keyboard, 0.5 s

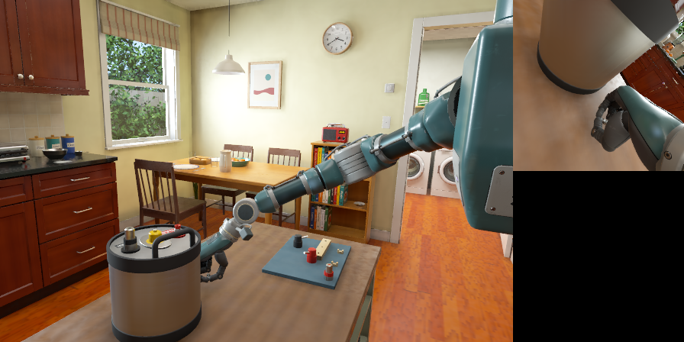R -122 470 817, -1 100 -1, -98 -1 -21, 0, tips 18 38 106, 19 52 108, 6 44 66, -10 42 59, -22 40 54. Base. Camera 1310, 0 19 98, 100 -2 0

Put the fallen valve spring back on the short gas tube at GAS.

> d30 r18 e18 thumb 0 1 0 index 0 -1 -1 middle 0 0 -3 ring 0 1 -2 little 1 1 -1
